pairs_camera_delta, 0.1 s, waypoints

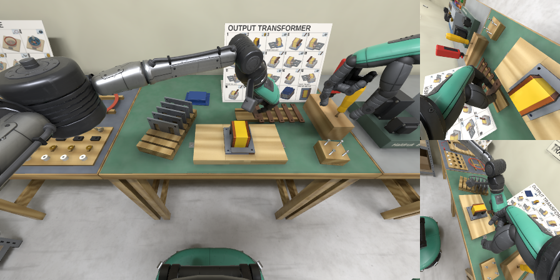R 262 -68 312, -12 72 68, -71 -55 45, 25, tips 15 19 124, 15 75 125, 6 43 74, -10 40 66, -21 39 60. L 148 -98 512, -13 28 95, -99 -10 -11, 5, tips 15 -34 124, 16 -62 125, 6 -45 63, -10 -42 56, -22 -42 51. Base. Head 0 42. Camera 447, 0 -63 -77

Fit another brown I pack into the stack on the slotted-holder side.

R: rotation rx=-0.2 ry=+0.0 rz=-0.7 grip=-1 thumb thumb_x=+0 thumb_y=-1 thumb_z=+0 index index_x=+0 index_y=+0 index_z=+0 middle middle_x=+0 middle_y=+0 middle_z=+0 ring ring_x=+0 ring_y=+0 ring_z=-1 little little_x=+0 little_y=+0 little_z=+0 | L: position x=-51 y=+33 z=-72 rotation rx=-1.0 ry=-3.1 rz=+2.5 grip=-5 thumb thumb_x=+2 thumb_y=-18 thumb_z=-7 index index_x=+3 index_y=+18 index_z=-7 middle middle_x=+0 middle_y=+0 middle_z=+0 ring ring_x=+0 ring_y=+0 ring_z=+0 little little_x=+0 little_y=+0 little_z=+0 | base forward=+0 left=+0 turn_left=+0.0 | head pan=-0.8 tilt=-0.2
